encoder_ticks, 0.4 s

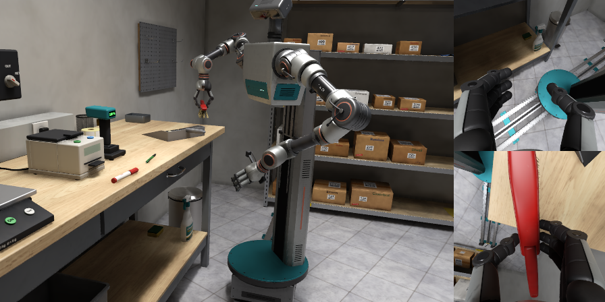R joints 41 115 -61 133 -87 65 -146, 256 -466 1024, 1 1 -100, 98 -21 0, 29, tips 0 -24 145, 23 23 146, 0 23 146, -23 23 147. L joints -24 68 -48 129 30 -13 75, 255 217 772, 26 -70 -67, -94 -34 0, 60, tips 0 40 145, 23 -38 147, 0 -38 147, -23 -38 146. Torso joints 767. Base. Camera 852 1692 1306, -32 -92 -24, -95 32 4
2518,3361,1351,3563,1062,2782,389,29,0,-24,145,23,23,146,0,23,146,-23,23,147,1776,2817,1499,3511,2389,1896,2904,60,0,40,145,23,-38,147,0,-38,147,-23,-38,146,767,0,0,2048

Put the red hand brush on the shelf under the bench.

2519,3363,1352,3565,1063,2783,390,15,0,7,130,23,2,139,0,2,139,-23,3,140,1778,2818,1497,3510,2391,1898,2903,61,0,40,145,23,-38,146,0,-38,147,-23,-38,146,767,45,65,1935
